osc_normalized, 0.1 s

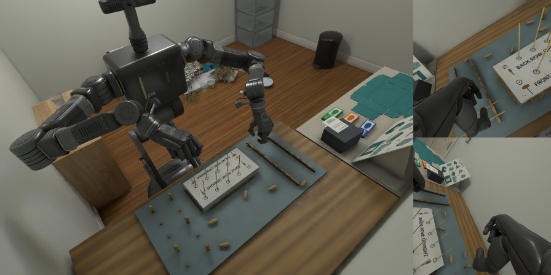R 489 -119 297, 33 5 -94, 74 61 29, 19, tips 16 23 106, 17 70 107, 6 44 74, -10 40 66, -21 39 59. L 428 241 75, -17 -18 -97, -99 4 16, 11, tips 17 -28 106, 18 -66 108, 7 -43 74, -10 -40 66, -21 -39 60. Base. Camera 929 -308 878, -59 35 -72, 60 80 -10

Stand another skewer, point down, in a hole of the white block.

[0.000, 0.000, 0.000, 0.000, 0.000, 0.000, 0.59, 0.000, 0.000, 0.000, 0.000, 0.000, 0.000, 0.000, 0.000, 0.000, 0.000, 0.000, 0.000, 0.000, 0.000, 0.000, 0.000, 0.012, -0.047, 0.058, -0.001, 0.009, 0.76, 0.000, 0.000, 0.000, 0.000, 0.000, 0.000, 0.000, 0.000, 0.000, 0.000, 0.000, 0.000, 0.000, 0.000, 0.000, 0.000, 0.000, 0.000]
